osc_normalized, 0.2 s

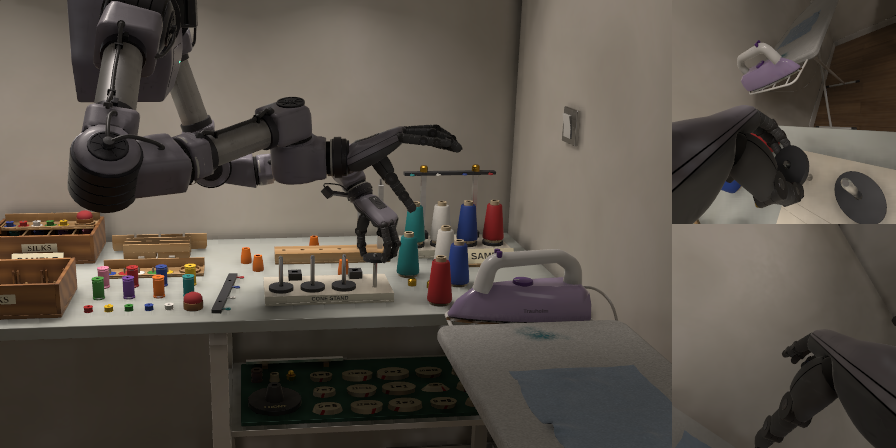R 506 -353 419, 80 -19 -57, 58 4 81, 96, tips 15 -12 123, 26 105 124, 5 106 125, -16 106 122, -40 102 103. L 509 222 109, 1 -1 -100, -71 71 -2, 49, tips 15 -11 124, 23 -75 125, 5 -74 125, -12 -42 56, -28 -39 51. Base. Camera 213 -1674 704, 10 96 -26, 99 -10 1

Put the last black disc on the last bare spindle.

[0.000, 0.000, 0.000, 0.000, 0.000, 0.000, -1.00, 0.000, 0.000, 0.000, 0.000, 0.000, 0.000, 0.000, 0.000, 0.000, 0.000, 0.000, 0.000, 0.000, 0.000, 0.000, 0.001, -0.001, -0.173, 0.000, 0.000, 0.000, 0.29, 0.000, 0.000, 0.000, 0.000, 0.000, 0.000, 0.000, 0.000, 0.000, 0.000, 0.000, 0.000, 0.000, 0.000, 0.000, 0.000, 0.000, 0.000]
